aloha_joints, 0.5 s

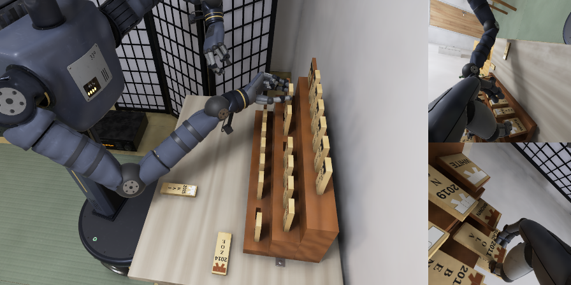R joints 41 -6 -49 84 -165 24 102, 638 216 1010, 97 23 -1, -23 97 0, 30, tips 15 24 124, 23 69 125, 6 69 125, -10 42 56, -22 41 51. L joints 125 99 -118 130 114 -56 -80, 408 303 997, 54 -6 -84, 10 99 0, 44, tips 15 -17 124, 24 -76 125, 7 -76 125, -9 -40 66, -21 -39 59. Torso joints 658. Base. Camera 708 -489 1585, -27 60 -76, 93 36 -5
[2.181, 1.730, -2.067, 2.274, 1.987, -0.982, -1.404, 0.46, 0.015, -0.017, 0.124, 0.024, -0.076, 0.125, 0.007, -0.076, 0.125, -0.009, -0.040, 0.066, -0.021, -0.039, 0.059, 0.711, -0.106, -0.852, 1.463, -2.873, 0.423, 1.784, 0.31, 0.015, 0.024, 0.124, 0.023, 0.069, 0.125, 0.006, 0.069, 0.125, -0.010, 0.042, 0.056, -0.022, 0.041, 0.051, 0.658, 0.000, 0.000, 0.000]

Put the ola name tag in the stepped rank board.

[2.181, 1.730, -2.067, 2.274, 1.987, -0.982, -1.404, 0.46, 0.015, -0.017, 0.124, 0.024, -0.076, 0.125, 0.007, -0.076, 0.125, -0.009, -0.040, 0.065, -0.021, -0.039, 0.059, 0.708, -0.104, -0.852, 1.460, -2.871, 0.418, 1.780, 0.16, 0.018, 0.053, 0.114, 0.022, 0.054, 0.121, 0.005, 0.054, 0.120, -0.011, 0.042, 0.057, -0.021, 0.041, 0.052, 0.658, 0.000, 0.000, 0.000]
